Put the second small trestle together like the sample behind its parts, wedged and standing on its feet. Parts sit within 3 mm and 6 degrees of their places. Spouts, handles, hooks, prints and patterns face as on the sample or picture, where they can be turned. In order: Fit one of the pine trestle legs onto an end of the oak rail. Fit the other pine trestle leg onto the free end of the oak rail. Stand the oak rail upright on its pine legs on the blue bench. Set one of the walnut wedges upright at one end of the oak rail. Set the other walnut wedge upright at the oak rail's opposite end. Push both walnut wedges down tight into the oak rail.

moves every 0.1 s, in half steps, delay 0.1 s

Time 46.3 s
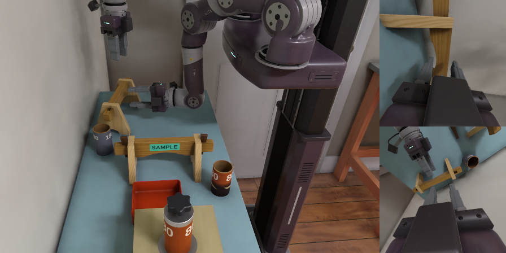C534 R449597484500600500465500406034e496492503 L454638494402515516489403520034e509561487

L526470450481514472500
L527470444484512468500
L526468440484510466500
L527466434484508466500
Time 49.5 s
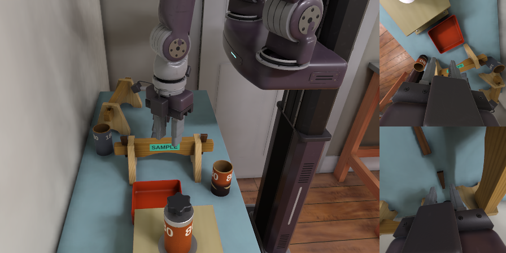C534 R480648451479598500504501400034e505525468 L493614398500600500416500554034e511489407

L504498503
hold
hold
hold
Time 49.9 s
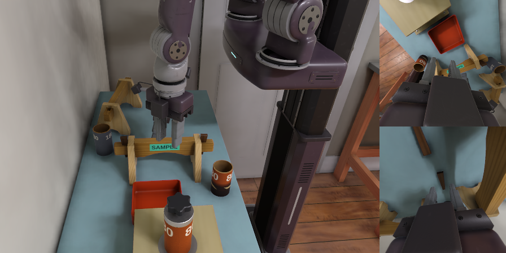C534 R480648451479598500504500400034e505525468 L493614398500600500416500554034e511489407

R501498506 L499498504
L501498506
R501498504
hold
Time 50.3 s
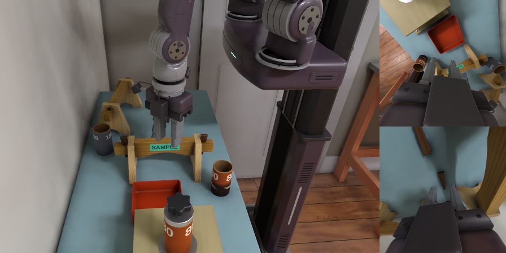C534 R480648452479598500504500400034e505525469 L493614398500600500416500554034e511489407

hold
R499516504
R497532504
R497540504
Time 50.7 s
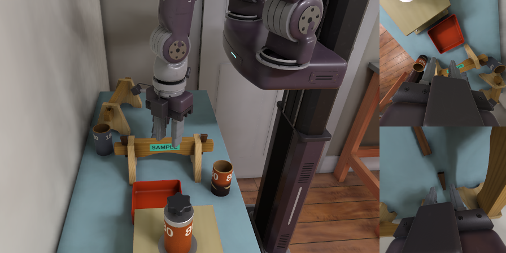C534 R479652452479598500504501400034e504529468 L493614398500600500416500554034e511489407

R497542504498500500500
R500540502
R502536502
R502526500
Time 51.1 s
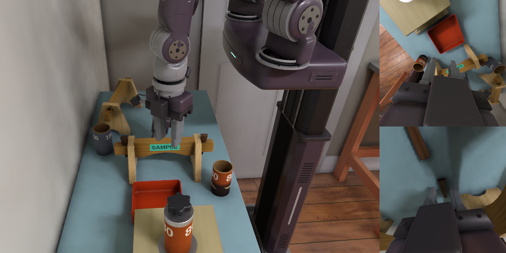C534 R479661452480598499504500400034e503537468 L493614398500600500416500554034e511489407

R500516500
hold
R502500502
hold
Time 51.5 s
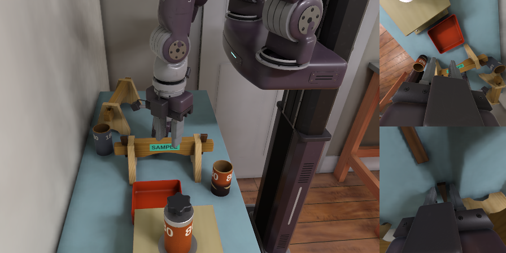C534 R478663452480598499504500400034e503540468 L493614398500600500416500554034e511489407

R504498503500500502466
hold
R502498502
hold
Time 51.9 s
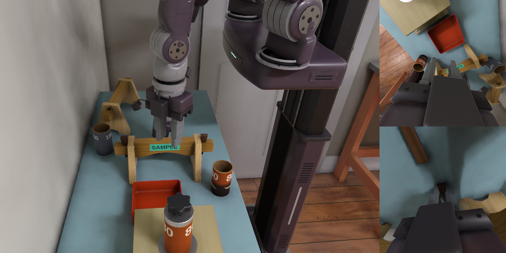C534 R479663452479598499504500400017e504540468 L493614398500600500416500554034e511489407

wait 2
R501472504
R499448506498500500500
R495448517496504499500
R491464527492516499500 L501496504
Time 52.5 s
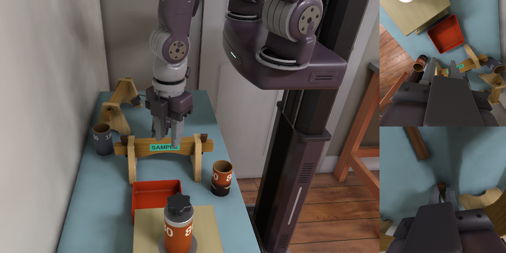C534 R478658452479598498504499400017e504535469 L493614398500600500416500554034e511489407

R494480521486550497500 L501492514500504502500
R500492510480586496500 L503488525500508502500
R501498504478604496500 L507490540502512502500
R502500502476606496500 L508494552502514502500
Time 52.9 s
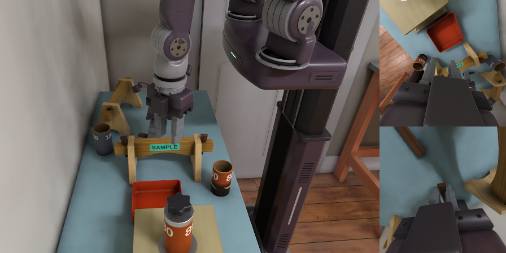C534 R477653456479598496459488409017e504531475 L493612401499600500418499558034e511487411

R502500502476604496500 L507498558502516502500
R502498502476604496500 L507500560502518502500
R502498502477606494500 L507502558504520501500
R502498502477606494500 L508504556504520501500
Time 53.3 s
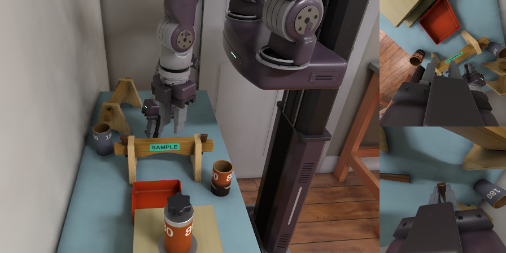C534 R477653456479598496408479468017e507532478 L495612413498600501426498568034e510487418

R502498502476606496500 L508506554502520502500
R502498502476606496500 L508508554502518502500
R502498502477604494500e508506510 L508510552502518500500
R501496504479598494500 L507512552502520498500
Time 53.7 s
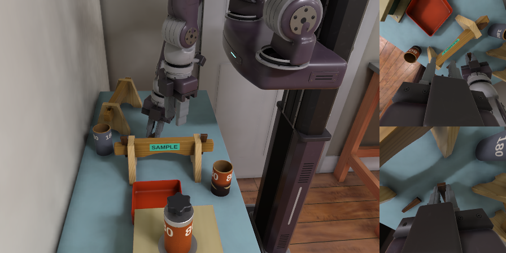C534 R477653456479598496414484547017e509534481 L497615425498600503437496577034e512489426

R492484523480568496500 L505514550502520498500
R480468543484536499500 L505514550502520500500
R474458564483522503500 L507514550502520500500
R469452578481524505500 L507516550502518500500
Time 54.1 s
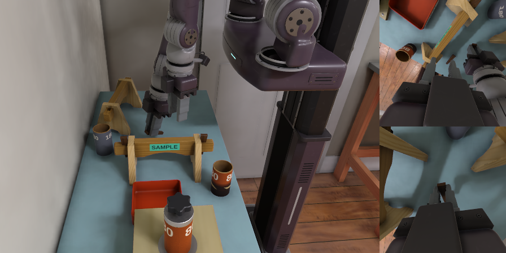C534 R474649462479597491443495582017e509529490 L498618435499600504449496586034e512493434

R468448584480526507500 L507518548502518500500
R468446582482528509500 L508520544500520500500
R468444582484528511500 L506522542500520500500
R470444582486528512500 L507526540500518500500
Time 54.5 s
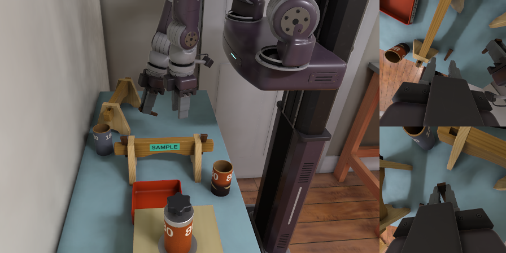C534 R467638479471594482460505592017e512520507 L499623445500600504462496592034e512497441

R472444584487528514500e527466560 L507528538500518500500e499516516
R472446586489530514500e519464550 L509532536500520500500
R467452591493530517500 L510538534498520502500
R462458595497530518500e507476540 L509542530496518501500
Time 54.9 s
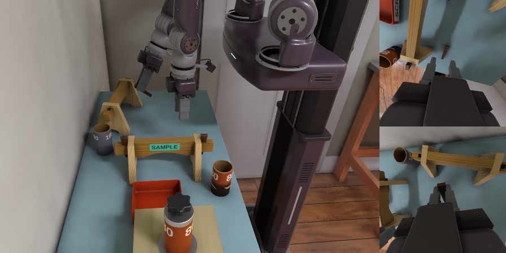C534 R462627495459589480477512597017e515514516 L500629452501600504474497596034e511503447

R462466597503528519500e486474532 L508544524498516502500
R457474600507528520500e476482528 L507548520498516502500
R453482599509528518500e472494527 L506550513498512502500
R452488595509526518500 L502548509
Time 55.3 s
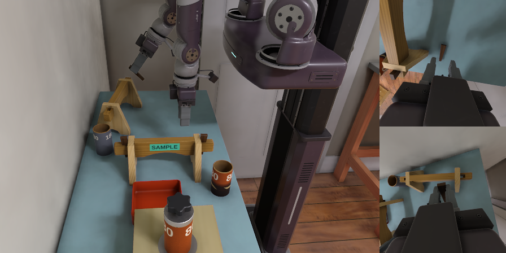C534 R452620518443582491499511599017e512509525 L502641457500600500488500599034e510515455

R457504565508518514500 L501540504
R465516532504508509500 L502528500
R480514508503502505500 L502514498
hold
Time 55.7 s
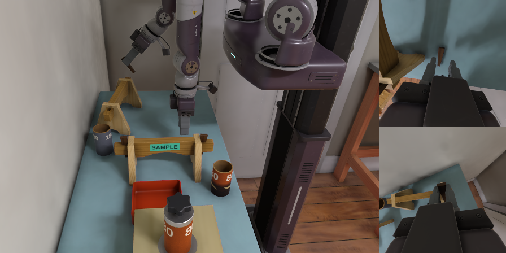C534 R444621530436577500509508599017e509513528 L502648458500600500489500599034e510522455

L502498498
hold
hold
hold
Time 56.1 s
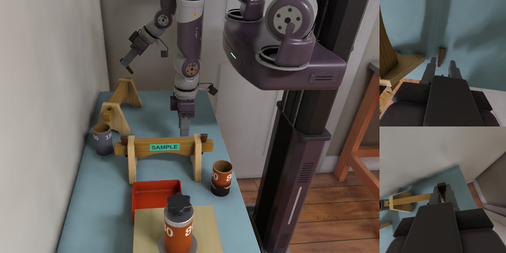C534 R443622530435576501509507599017e508514528 L502649458500600500489500599034e511522455

hold
R500498498 L502500498
R501498496 L503500496
hold
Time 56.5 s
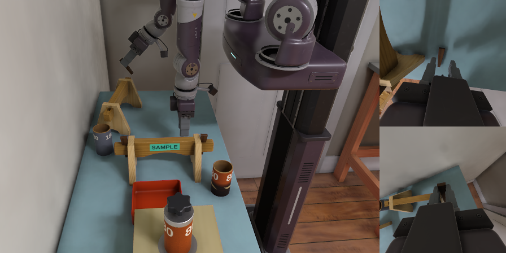C534 R443622530436576501509507599017e508514528 L502649458500600500489500599034e511522455

hold
hold
R502498498 L503514496
L503532494
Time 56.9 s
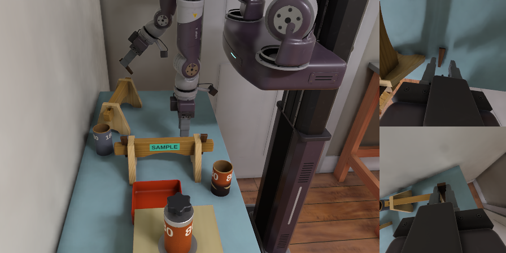C534 R443622529436576501509507599017e508514528 L502649458500600500489500599034e511522454

L503540493
L503542494
L503542496
L502538498
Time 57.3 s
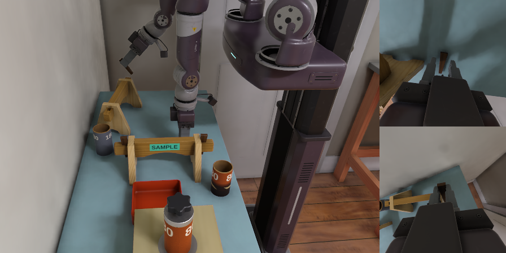C534 R443622529436576501509507599017e508514528 L503660457500600500489500599034e511533453

L502526500
L502514500
L500506500
hold
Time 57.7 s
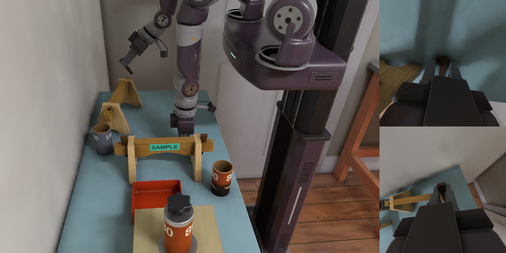C534 R443622529436576501509507599017e508514528 L503664457500600500489500599034e511537453

hold
L500500498500500500466
hold
hold
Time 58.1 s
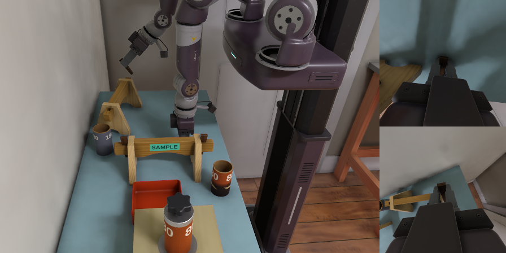C534 R443622529436576501509507599017e508514528 L503664456500600500489500599017e511537454

hold
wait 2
L498476502503502507500
L489448502503504515500
L463436501504504523500
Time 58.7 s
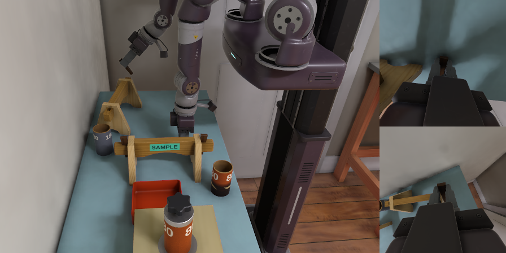C534 R442622529436576501509507599017e508514528 L501659457495600501490498599017e516532452

R504496499 L435436502502504531500e532456484
L414438504502504535500e519462487
L405440509503504537500
L402442512503504537500
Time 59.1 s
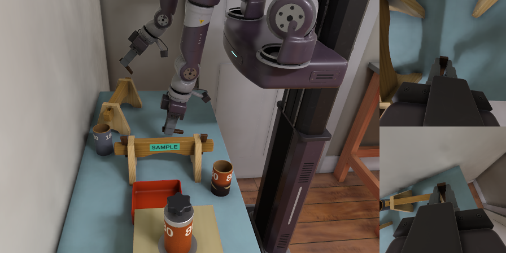C534 R443622529435576501509507599017e507514528 L484646458471596504494494600017e521524448

L404440514503506537500
L407440519501508537500
L406440523501508537500
L406442525501506537500
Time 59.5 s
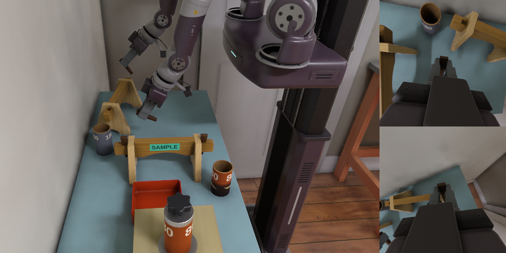C534 R443622529435576501509507599017e507513528 L466635462450586507501492600017e522522448

L405444527501506537500
L407448529501506537500
L413452528502504535500
L433474520501504529500
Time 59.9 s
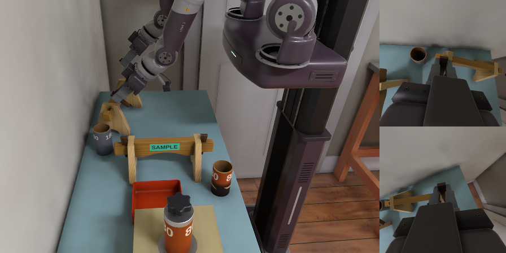C534 R443622529436576501509507599017e507513528 L443623469428568511508492599017e519524449

L457496512500502520500
L481504505
hold
L502498498
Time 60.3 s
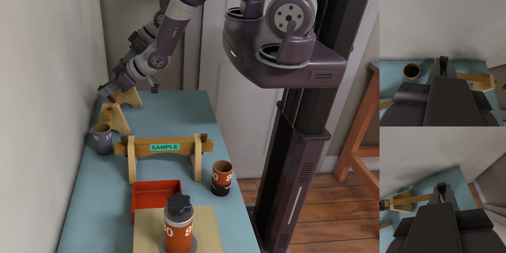C534 R443622529436576501509507599017e507513528 L436623470422561512509493599017e516528450

hold
R500500498 L500500498
R485508495498502500500 L486510497496504499500
R469518494494504499500 L472520497492506499500e465514504
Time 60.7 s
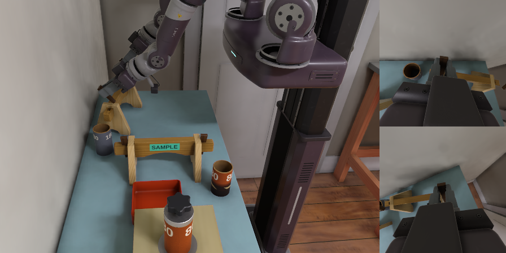C534 R442622529436576501509507599017e507514528 L436623470422561512510493599017e516528450

R472520495 L478522498494504499500
R488516498 L492518500
R500510498 L500510500
R507508497 L506508501
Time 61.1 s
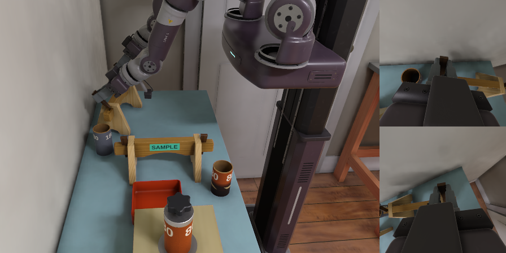C534 R437627528436577500511509599017e503518528 L431628470423563512512496599017e511532451

R507506497 L504508501
R502506498 L502506500502500502500
R502502498502500511500 L502500498502500513500
R504496499502500523500 L507496497502498523500
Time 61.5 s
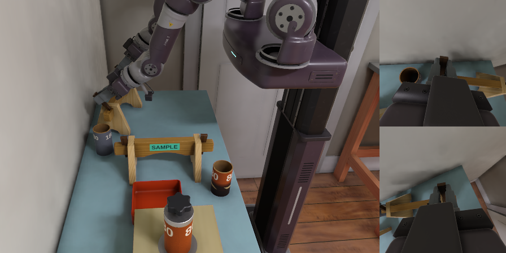C534 R438628528435576500511509599017e502520528 L432629471422561512512496599017e511534452

R508492500502502531500e497524495 L509492498502498531500e502530509
R510490500504504535500e487530493 L511490498504498535500e496534509
R513492498503504537500 L511492498503498537500
R513492498503502539500e483548491 L513492498503496539500e495550513
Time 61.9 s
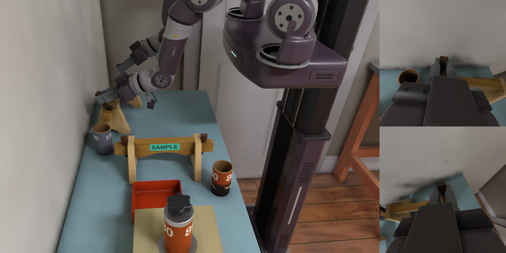C534 R439627528418557503511509599017e502526526 L433628470409539512512497599017e511542453

R514492499505502540500 L515492497505496540500
R516496499503504539500 L517494497505498538500
R519496497503504539500 L519496497503498539500
R519498495503502537500 L519498495503498537500
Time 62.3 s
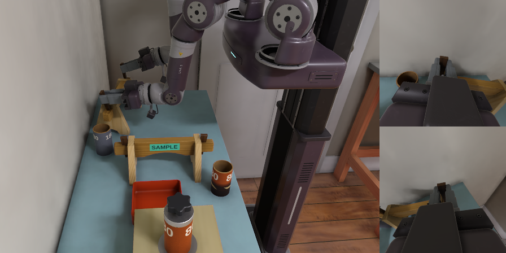C534 R442626528405532506510510599017e500539524 L436627470401511511511497599017e512554456

R515502497503502525500e473554491 L515502497503498525500e504540501
R511504498502500513500 L511504498502498513500
hold
R504504499
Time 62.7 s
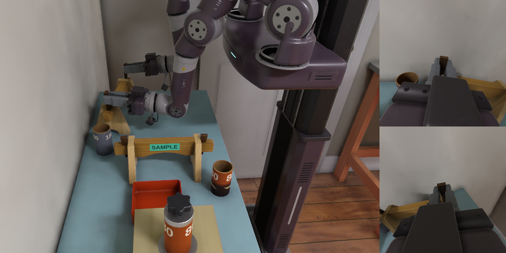C534 R444626528402519507509509599017e497547523 L438627470401498510510497599017e513562456

hold
hold
R502504498498500498519 L502504498500500498519
hold
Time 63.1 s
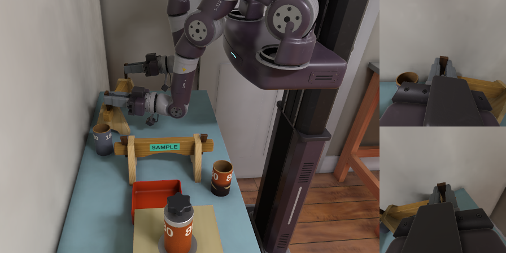C534 R444626528402518507509510599022e497547523 L438627470401498510510497599032e513562456

hold
L502498500
R502486500 L502486500501500496500
R500466502502500500500 L500464498500500492500
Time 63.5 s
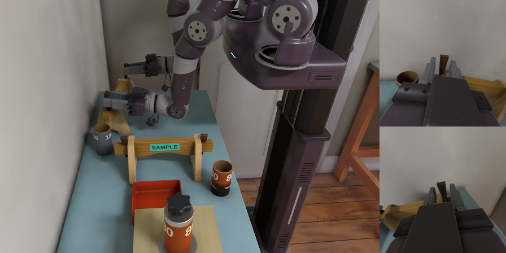C534 R444626528402519507509510599036e497546523 L438627470400499510510497599036e513560456

R500448502 L499448496500500488500
R500440502502500500500 L499440494501500486500
R498450502502500500491 L499450496501500486491
R496476501 L498476498500500488500e489448502
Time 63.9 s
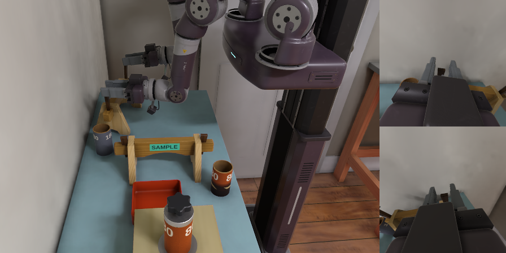C534 R444615528402519507509508599028e499535524 L438616469401509510510496599034e514544455

R496496501502502500472 L498496500502500488466e487470504
R496506499 L498506500503500486500
R500508498502500500500 L500506500500500490500
hold
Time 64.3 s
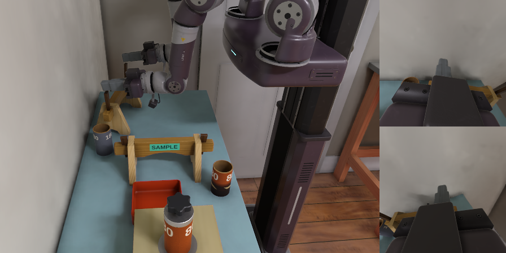C534 R442616528402519508510507599000e498536523 L437616469402518510509494599000e512539456

L504498499500500498500
hold
hold
hold
R502504498500500502500 L500504498502500502500
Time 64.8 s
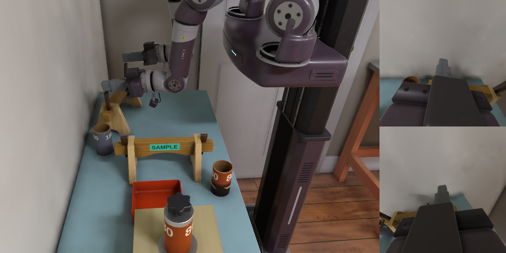C534 R443616528402519508510507599000e498536523 L437616469402519510509494599000e512539455

R504510499 L502510498
R504514499500500502500 L504514499502500502500
R506514499 L506514499
R509516498 L506514499
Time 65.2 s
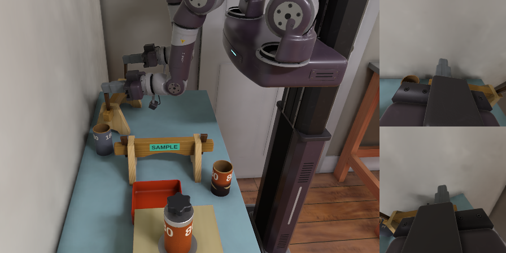C534 R443618528402517508510508599000e498540523 L437618469402517510509493599000e512542456

R509520498 L508520500
R504520499500498498500 L506522499
R502522498 L504526499
R500528498 L502528500
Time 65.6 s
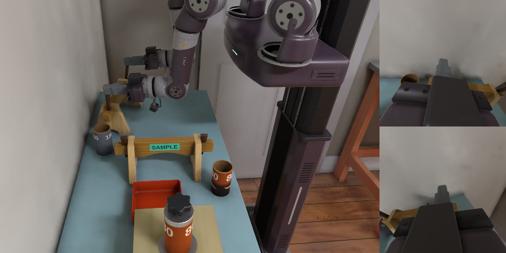C534 R444619528401514508509507599000e498543523 L438619469402515510509493599000e511545456

R500534498 L502530500
R496502501500500498510 L494502499500500498500
R496500501501500496505 L494500499
R496502501499500496500
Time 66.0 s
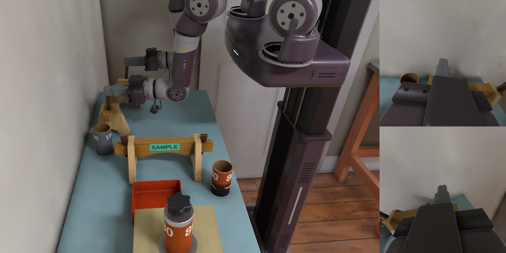C534 R444619528401512508509507599010e498543523 L438620469401514510509492599000e511546456

hold
hold
R506506501 L506502499
R502508500 L504506501
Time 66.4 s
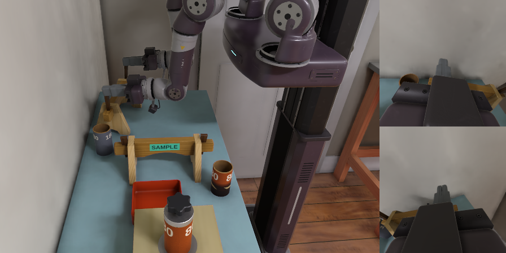C534 R443619528401513508509508599000e498543523 L438620469402515510509492599000e511545456

R502512500 L502510500
R504516501501500496500 L502512500
R504520501501500494500 L504516501
R504524501 L502518500
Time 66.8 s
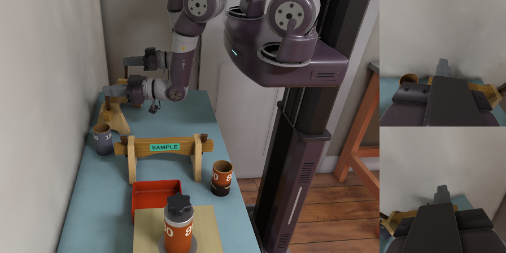C534 R443619528401512508509508599000e497544523 L438621469401514510509492599000e511546456

R504526501500500492500 L504522501
R504528501 L504524501497500493500
R502528500 L504526501498502491500
R504530503500500490500 L502528500
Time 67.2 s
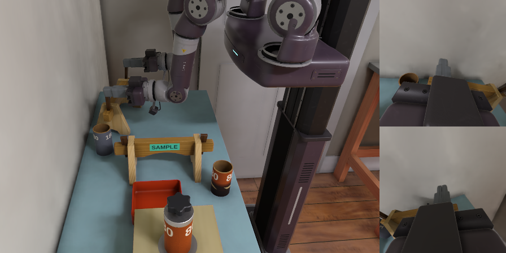C534 R443621528401511507508508599000e497546523 L438621469401512510509493599000e511548456

R506530503 L502528500
R506530503 L504526501498500491500
R506532501500500488500 L506526501
R508532501 L506528501
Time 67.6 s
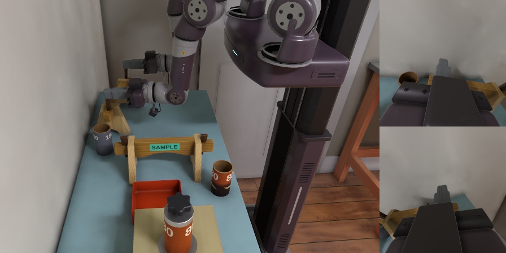C534 R443622527401511507508508599000e497548523 L438623470401513510509493599000e511550457

R508532501 L506530499
R498500502500500500500 L498498502500500500500
hold
hold
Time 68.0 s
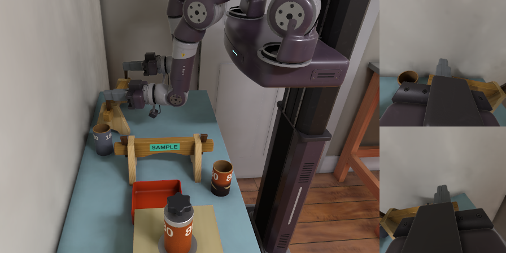C534 R442623528401510507508508599000e497548523 L438624470401511510510493599000e511550457

L502498498
hold
hold
R500502498500500498500 L502500500
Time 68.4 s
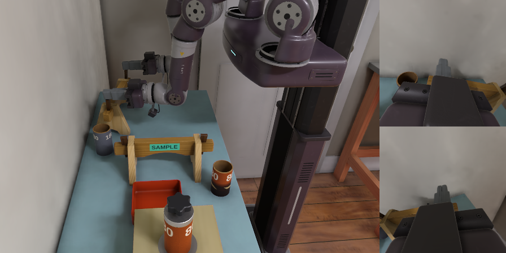C534 R442623528401511507508508599000e497548523 L437624470401512510509493599000e511550457

R500504498 L502502500500500498500
R502504498 L502504498
R504502499 L502504498
R504504499500500498500 L502504498
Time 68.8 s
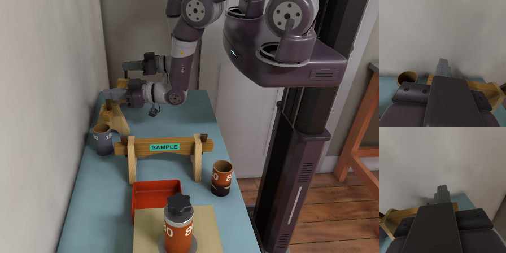C534 R442624528401512507508508599000e497548523 L437624470401513510509493599000e511550457

R504506499 L504506499
R504508499 L504508499498500498500
R504510499 L504510499
R504512499499500496500 L504512499
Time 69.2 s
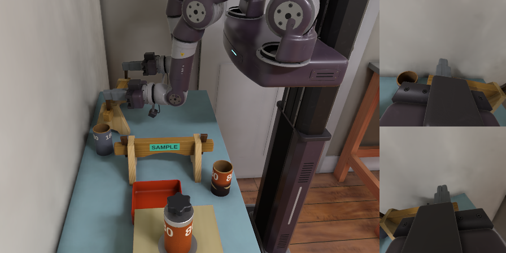C534 R442624527401512507508508599000e497548523 L437624470401512510509493599000e511550457

R504514499 L504512499501500496500
R504516499 L506514499
R506518499 L506516499499500494500
R506520499500500492500 L506518499
